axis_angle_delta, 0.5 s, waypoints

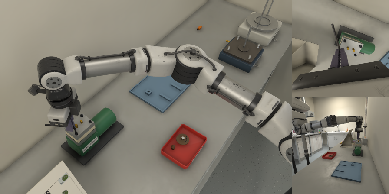R 832 255 171, -1 0 -100, 48 -88 0, 4. Base. Camera 379 533 866, 36 -55 -75, -82 -57 3

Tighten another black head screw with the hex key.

position: 0.0 0.0 0.4; rotation: 0.15 -0.88 0.46 0.4; gripper: 0.0
base: 0.0 0.0 0.0
